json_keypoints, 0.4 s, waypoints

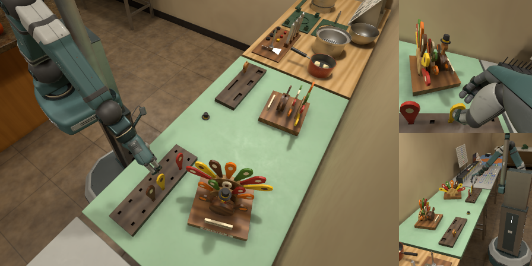R -40 543 186, -32 10 -94, 29 96 0, 23, tips 15 28 124, 21 66 125, 4 66 125. Base. Camera 139 954 920, -41 -44 -80, -74 68 1
{"arm": {"points": [-1.4, 530.9, 299.1, -45.7, 522.0, 185.8, -33.3, 563.6, 186.0], "thumb": [14.9, 27.6, 124.0], "index": [21.2, 66.1, 125.1], "middle": [4.3, 66.0, 125.3]}, "base": [0.0, 0.0, 0.000]}

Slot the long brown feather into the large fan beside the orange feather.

{"arm": {"points": [-1.7, 530.4, 299.0, -45.9, 521.5, 185.7, -33.4, 563.2, 185.9], "thumb": [15.9, 27.8, 123.9], "index": [21.3, 66.3, 125.4], "middle": [3.8, 66.9, 125.3]}, "base": [112.8, 8.5, 0.157]}
